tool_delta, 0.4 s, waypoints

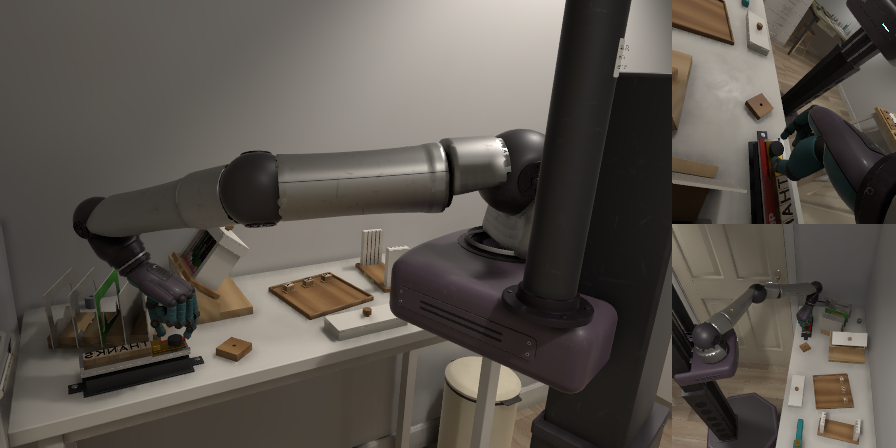R -275 460 814, 0 100 0, 100 0 -9, 19, tips 15 23 124, 15 70 125, 6 43 73, -10 41 64, -21 39 59. Base. Camera 533, 1 29 96, 100 -4 0

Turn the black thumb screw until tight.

R500500498500500397501t500500500i500500500m500500501r500499501l500500501 B500500500
